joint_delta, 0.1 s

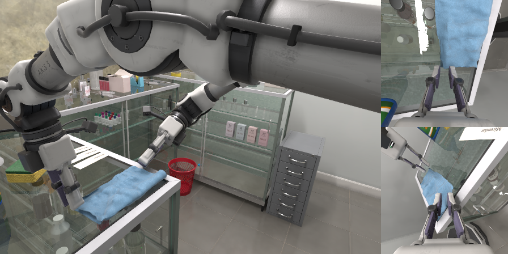R joints 97 -13 46 74 -63 115, 699 84 1031, 0 86 -51, 56 -42 -71, 13. L joints 104 6 42 5 -73 88, 695 289 1026, -18 -13 -98, -98 -8 19, 20. Torso joints 789. Camera 275 469 1346, 55 -75 -36, -79 -61 5

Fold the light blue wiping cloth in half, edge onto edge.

R502517498490485488500 L516497517492520505500
